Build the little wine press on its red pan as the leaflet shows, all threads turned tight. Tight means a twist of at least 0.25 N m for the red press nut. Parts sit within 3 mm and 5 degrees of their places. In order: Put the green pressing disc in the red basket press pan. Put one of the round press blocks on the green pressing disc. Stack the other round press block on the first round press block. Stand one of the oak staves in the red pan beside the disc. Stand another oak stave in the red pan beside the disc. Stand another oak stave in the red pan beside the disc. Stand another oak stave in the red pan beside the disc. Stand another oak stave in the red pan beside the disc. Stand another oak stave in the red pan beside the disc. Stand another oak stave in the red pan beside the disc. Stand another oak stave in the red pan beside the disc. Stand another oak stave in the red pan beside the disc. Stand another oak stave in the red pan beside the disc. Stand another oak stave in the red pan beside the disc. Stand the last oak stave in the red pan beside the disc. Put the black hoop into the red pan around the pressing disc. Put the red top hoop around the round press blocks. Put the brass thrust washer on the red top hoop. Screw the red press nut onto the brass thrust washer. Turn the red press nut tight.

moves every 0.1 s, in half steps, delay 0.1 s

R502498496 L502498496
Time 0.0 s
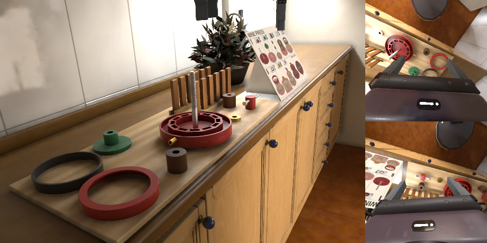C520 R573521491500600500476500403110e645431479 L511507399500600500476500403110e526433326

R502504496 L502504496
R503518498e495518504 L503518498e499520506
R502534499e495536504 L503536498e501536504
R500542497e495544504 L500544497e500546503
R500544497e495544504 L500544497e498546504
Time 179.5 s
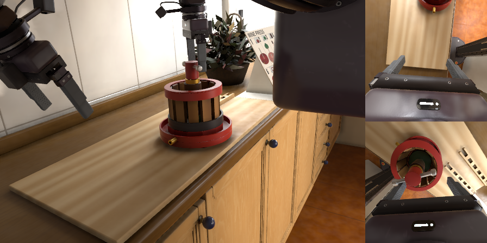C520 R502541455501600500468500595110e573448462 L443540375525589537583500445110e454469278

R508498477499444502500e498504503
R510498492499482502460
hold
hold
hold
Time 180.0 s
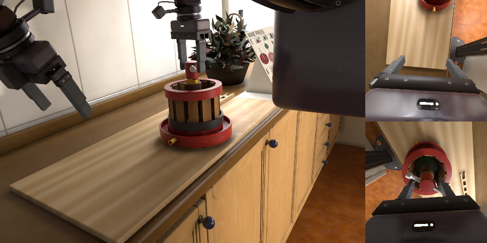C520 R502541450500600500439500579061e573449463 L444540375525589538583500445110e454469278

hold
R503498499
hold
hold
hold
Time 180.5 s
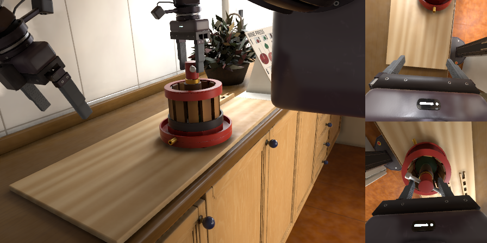C520 R502541450500600500440500580061e573449463 L444540375525589538583500445110e454469278

hold
R503500499500538500500
R503500499500578500500
R503498499500592500500
R503498499500592500500e492510504
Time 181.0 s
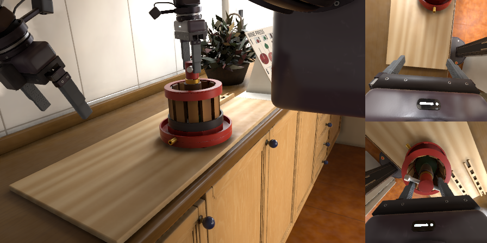C520 R502541451500600500482500598061e573451464 L443540375525589538583500445110e454469278

R501498498500578500500
R501498498500560500500
R501498498500540500500
R501498498500524500500
R501498498502512501500
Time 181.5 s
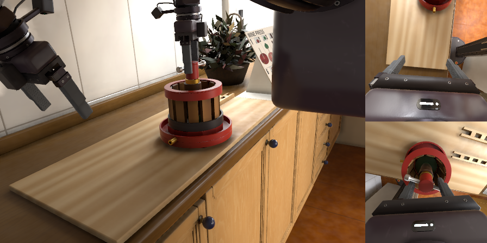C520 R502541450500600500530500595061e573453465 L444540375525589538583500445110e454469278

hold
hold
R501498498500508500500
R501498498500512500500
hold
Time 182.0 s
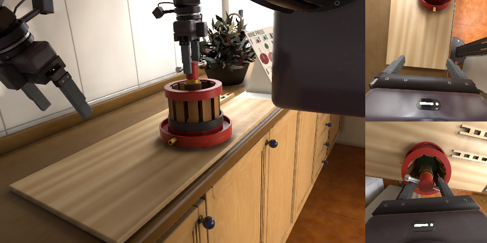C520 R502541450500600500535500594061e573453465 L444540375525589538583500445110e454469278

R501498498500506500500
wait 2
R501496498500490500500
R501490498500474500500
R503468499500470500500
R510446507500478500540e512474486
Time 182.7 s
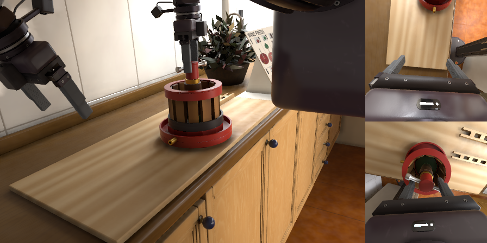C520 R502540450500600500526500597061e573453465 L443540375525589538583500445110e454469278

R532448531500498500540e538472487
R557464559500518500540e558484493
R561480567500526500540e558502503
R554492560500524500540e545514508
R542498545500518500530
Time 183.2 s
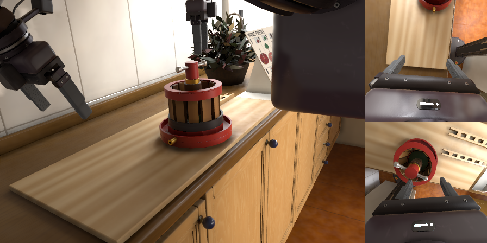C520 R511529461500600500528500596080e585449463 L444540375525589538583500445110e454469278

R527498528501512498500
R512498511501506498500
R504498501
hold
hold
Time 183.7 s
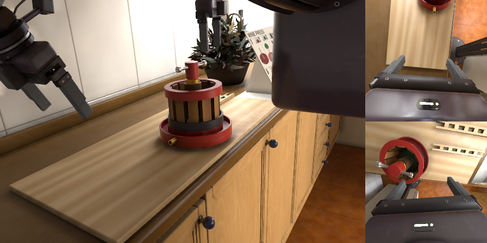C520 R518529468500600500537500593110e591452465 L444540375525589538583500445110e454469278

hold
hold
R513500528
R525502560
R537504582e517510504
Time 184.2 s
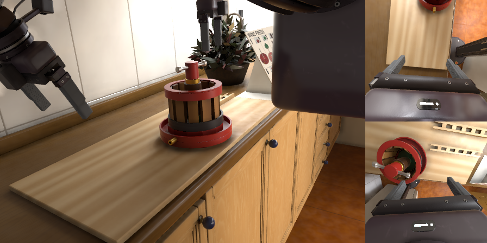C520 R519529472500600500537500593110e592452465 L443540375525589538583500445110e454469278

R542504593e514504500
R534502575e504502501
R520502549
R507502522
R502500504
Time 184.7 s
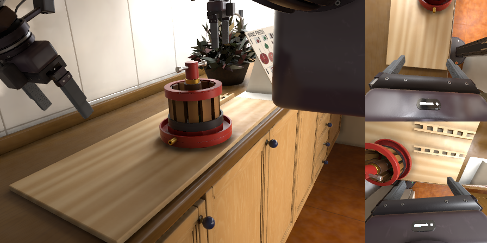C520 R527531492500600499537501593110e596454465 L444540375525589537583500445110e454469278

R499496497502502501500
hold
R502498497
hold
hold
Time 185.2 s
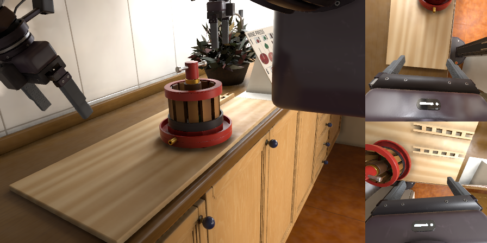C520 R527531492500600500538500592110e596455465 L444540375525589537583500445110e454469278

hold
hold
hold
hold
hold
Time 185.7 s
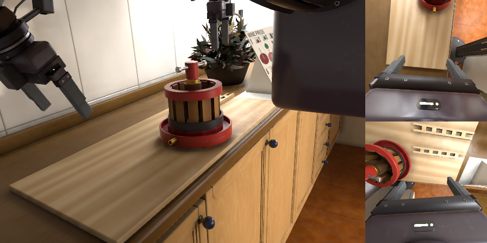C520 R527531492500600500538500592110e596455465 L444540375525589537583500445110e454469278

hold
hold
hold
hold
hold
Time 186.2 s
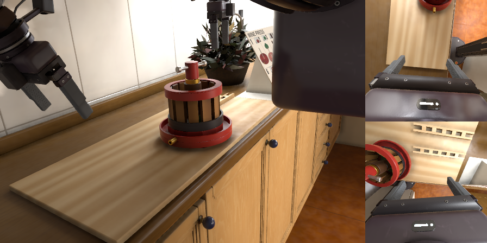C520 R527531492500600500538500592110e596455465 L444540375525589537583500445110e454469278

done
